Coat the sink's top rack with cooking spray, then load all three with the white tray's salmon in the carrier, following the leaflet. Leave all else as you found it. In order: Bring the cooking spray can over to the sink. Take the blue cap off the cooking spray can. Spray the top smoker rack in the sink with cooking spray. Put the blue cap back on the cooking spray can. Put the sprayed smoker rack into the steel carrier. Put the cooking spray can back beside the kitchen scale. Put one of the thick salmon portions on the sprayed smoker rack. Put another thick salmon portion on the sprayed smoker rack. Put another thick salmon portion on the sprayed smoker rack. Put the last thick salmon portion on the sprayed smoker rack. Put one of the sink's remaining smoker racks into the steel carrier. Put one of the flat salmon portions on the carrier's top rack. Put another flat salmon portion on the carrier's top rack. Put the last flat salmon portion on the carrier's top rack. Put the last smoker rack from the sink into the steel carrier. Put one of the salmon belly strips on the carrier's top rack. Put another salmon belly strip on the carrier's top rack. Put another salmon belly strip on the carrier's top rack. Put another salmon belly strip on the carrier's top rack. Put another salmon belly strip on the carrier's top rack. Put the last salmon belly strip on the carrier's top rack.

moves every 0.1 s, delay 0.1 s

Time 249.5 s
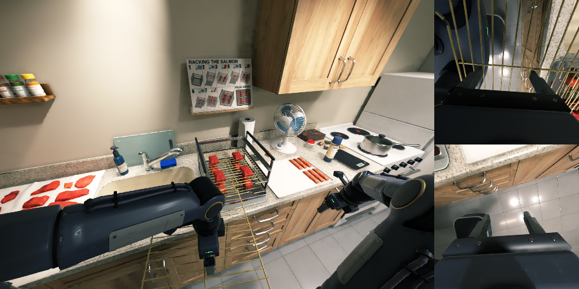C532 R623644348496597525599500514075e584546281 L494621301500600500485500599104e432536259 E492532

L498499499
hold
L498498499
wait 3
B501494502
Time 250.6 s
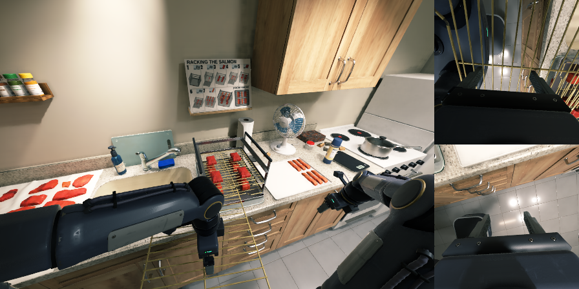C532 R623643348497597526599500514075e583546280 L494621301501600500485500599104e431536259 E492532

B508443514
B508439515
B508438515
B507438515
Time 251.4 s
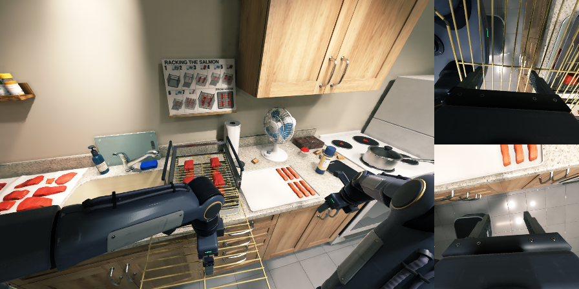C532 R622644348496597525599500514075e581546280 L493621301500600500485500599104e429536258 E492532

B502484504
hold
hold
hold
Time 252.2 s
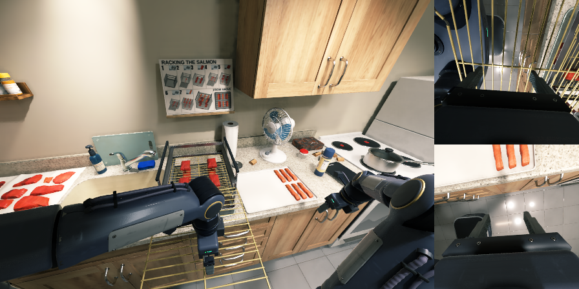C532 R623644348496597525599500514075e584546281 L493621301500600500485500599104e432536259 E492532

R498498499
hold
hold
L498499506
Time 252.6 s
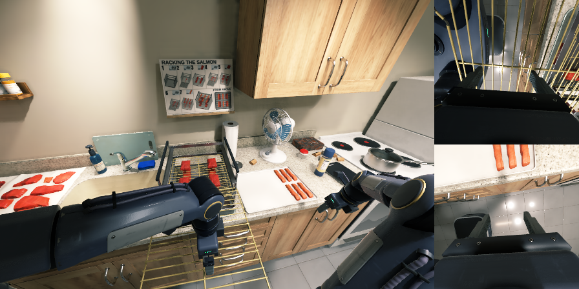C532 R623644348496597525599500514075e584546281 L493621301500600500485500599104e432536259 E492532

L498500515
L498500519
L497500518
L496499516
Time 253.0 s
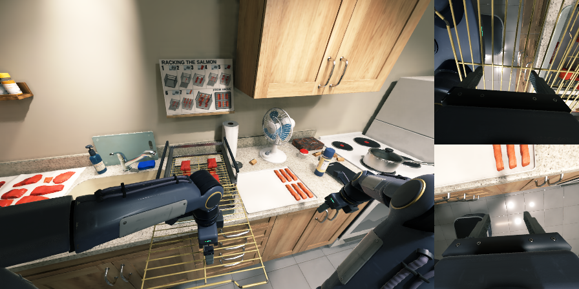C532 R623644348496597525599500514075e584546281 L493621308500600499485501599104e433537262 E492532

L497498514
L497498514
L497499514
L497499510
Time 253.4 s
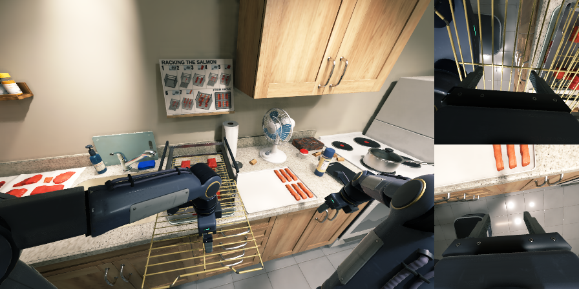C532 R623644348496597526599500514075e584546281 L492621315500600500485500599104e435538266 E492532

hold
hold
L499498499
hold
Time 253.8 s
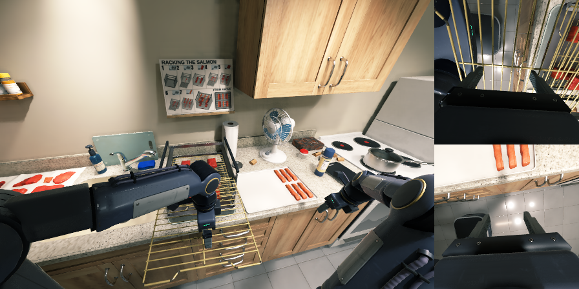C532 R623644348496597526599500514075e584546281 L492621317500600500485500599104e435538267 E492532

B502500500
B512500500
B527500500
B539500500
B542501500
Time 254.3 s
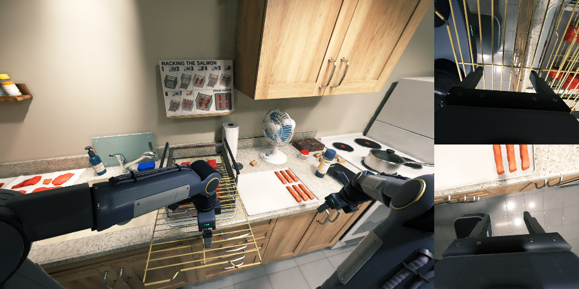C532 R623643349496596526599500514075e583546283 L491621317500600500485500599104e435538269 E492532

B534501500
B519500500
hold
hold
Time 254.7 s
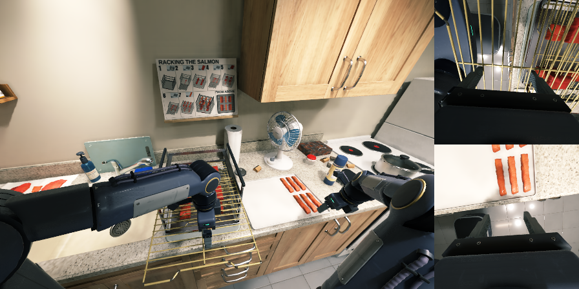C532 R623644347496597525599500515075e584545278 L492622316500600499485501599104e436538265 E492532

hold
hold
hold
hold
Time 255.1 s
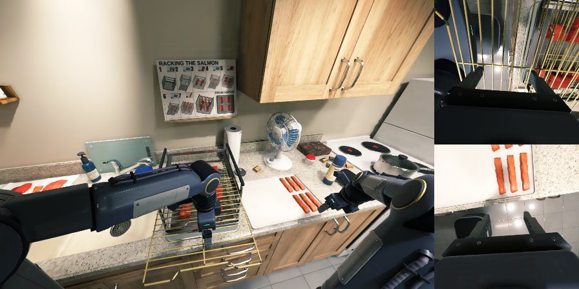C532 R623644348496597526599500514075e584546281 L492621317500600500485500599104e435538268 E492532

hold
L498498508
R499499499 L496498520
L495498526
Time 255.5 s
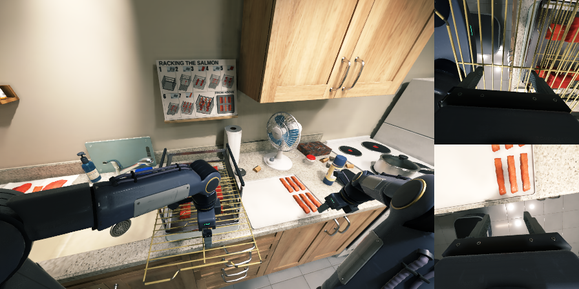C532 R623644348496597526599500514075e584546281 L491621318500600500485500599104e436538269 E492532

L495498529
L494498533
L493498536
L493498538
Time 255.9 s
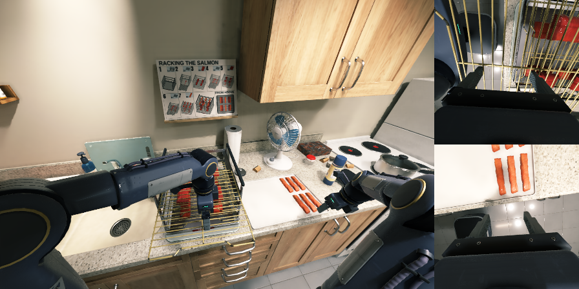C532 R623644348496597526599500514075e584546281 L489621332500600499485501599104e438541276 E492532

L493499538
L493499539
L493498538
L493498539
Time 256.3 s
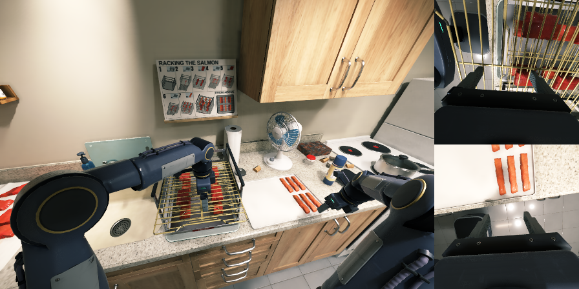C532 R623644348496597526599500514075e584545280 L487621349500600499485501599104e442546286 E492532

L494498536
L494498530
L496498521
L497498516
